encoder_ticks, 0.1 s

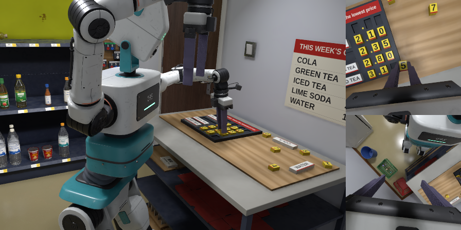R joints 164 22 -124 78 153 -110 46, 340 -153 424, 0 0 -100, 0 100 0, 128. L joints 79 86 -68 125 -93 97 76, 361 399 79, 12 9 -99, 61 -79 0, 27. Torso joints 341. Base. Camera 536 -972 584, -28 91 -31, 95 31 5
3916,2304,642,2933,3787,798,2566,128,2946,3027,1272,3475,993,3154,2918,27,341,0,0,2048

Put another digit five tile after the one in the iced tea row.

3916,2304,642,2933,3787,798,2566,128,2928,3103,1266,3509,989,3127,2963,0,341,0,0,2048
